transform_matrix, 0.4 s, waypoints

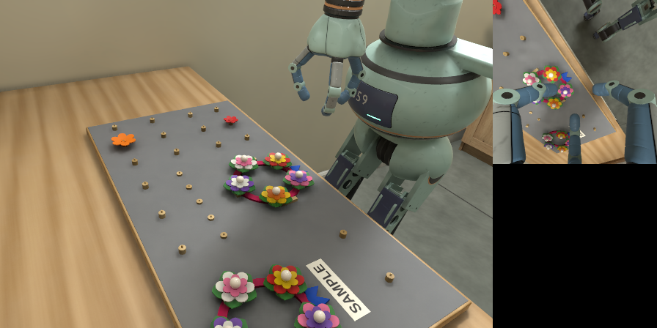R 311 104 160, 2 0 -100, -44 90 0, 59, tips 0 -37 140, 33 19 140, -32 18 139. Base. Camera 752 558 437, -44 -70 -56, -86 50 5
matrix: -0.896 -0.443 0.018 0.311 -0.443 0.896 0.003 0.104 -0.017 -0.005 -1.000 0.160; gripper: 0.059; thumb: 0.000 -0.037 0.140; index: 0.033 0.019 0.140; middle: -0.032 0.018 0.139
base: 0.000 0.000 0.000

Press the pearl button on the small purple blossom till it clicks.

matrix: -0.896 -0.445 0.010 0.308 -0.445 0.896 0.001 0.102 -0.009 -0.004 -1.000 0.179; gripper: 0.060; thumb: 0.000 -0.037 0.139; index: 0.033 0.019 0.139; middle: -0.033 0.019 0.139
